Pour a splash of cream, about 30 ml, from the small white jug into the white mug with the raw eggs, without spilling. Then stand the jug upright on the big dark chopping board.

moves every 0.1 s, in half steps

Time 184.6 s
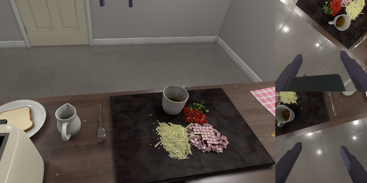C543 R488554406508599487402510519080e444503452 L565538412484599497445489417080e622501433

hold
R501500498
R504502486495498497500
R512506469488496495500
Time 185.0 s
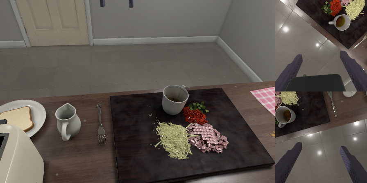C543 R489554404509598485402512518080e444504451 L565538412484599497445489417080e622501433

R518510449479494494500e504524493
R525514428470494490500e509540489
R525514414463494488500e509550495
R520514403459496487500e511558501
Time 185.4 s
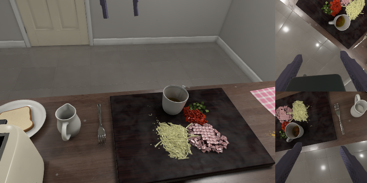C543 R493556392515594469403520512080e445511450 L565538412484599497445489417080e622501433

R510516397453498489500e513564509
R492516400450502494500e514568519
R467518409450506500500e515570531
R440522424452512506500e517568543
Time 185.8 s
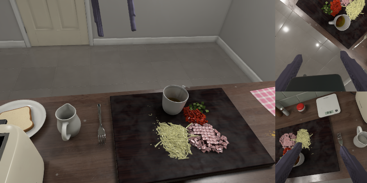C543 R491560373519579441404527504080e448524452 L565538412484599497445489417080e622501433

R417528443456516515500e518562553
R400532464462518521500e519556559
R394534485470518525500e518548561
R392534502477518528500e517538560
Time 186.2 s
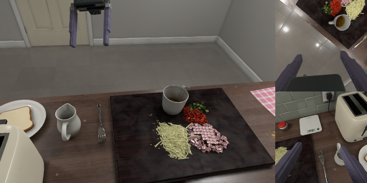C543 R474565365504563422402517509080e452535463 L565538412484599497445489417080e622501433

R404528513483516528500e515528552
R420522519491512526500e512520542
R444516516495508518500
R469508509
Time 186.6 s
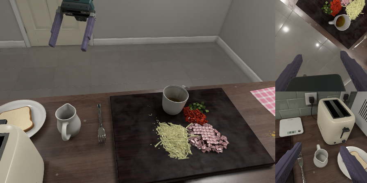C543 R457570368487555418401501516080e454539472 L565538413484599497445489417080e622501433

R490504503499502504500
R498500501
hold
hold
R502502499 L500502500
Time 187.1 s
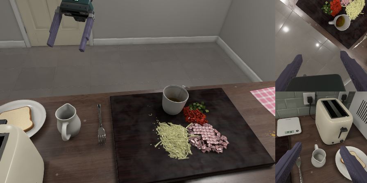C543 R456571369486555418401500517080e454539473 L565538412484599497445489417080e622501433

R502512499e502514501 L500512500e500512500
R500526500e502528501 L500526500e500526500
R500542500e501542502 L500542500e500540500
R500552500e502548501 L500552500e502550501
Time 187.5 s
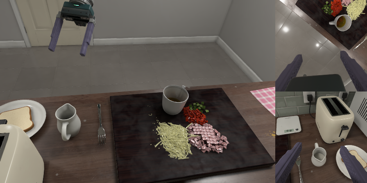C543 R456574369486555418401500517080e455543473 L565542412484599497445489417080e622505433

R500558500e502550501 L500556500e502552501
R500550500e501546502 L500550500e500548500
R500546500e501544502 L500546500e500546500
R500542500e501542502 L500542500e500544500
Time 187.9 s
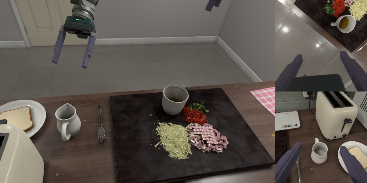C543 R456586368486555418401500517080e455553473 L565553412484599497445489417080e622515433

R501542502e501542502 L500540500e500540500
R500540500e498542501 L500540500e500540500
R500542500e498544501 L500542500e500542500
R500546500e500546500 L500546500e500546500
